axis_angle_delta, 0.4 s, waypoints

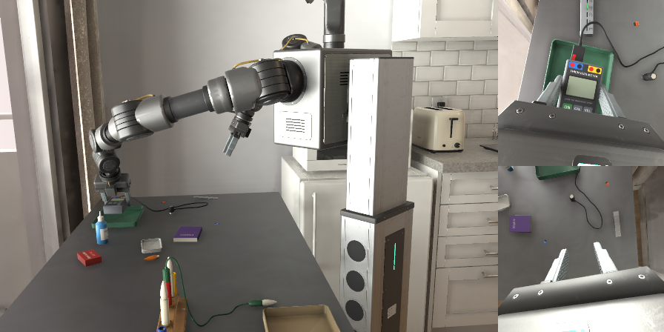R 497 42 219, 24 38 -89, 85 -53 0, 48. L 670 411 67, 40 -34 -85, -65 -76 0, 65. Base. Camera -811 1160 523, 71 -67 -21, -69 -73 -2

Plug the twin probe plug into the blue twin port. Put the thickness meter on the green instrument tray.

right position: 0.0 0.0 0.0
left position: 0.1 0.0 -3.6; rotation: -0.04 -0.57 0.82 0.6; gripper: 5.4
base: 0.0 0.0 0.0
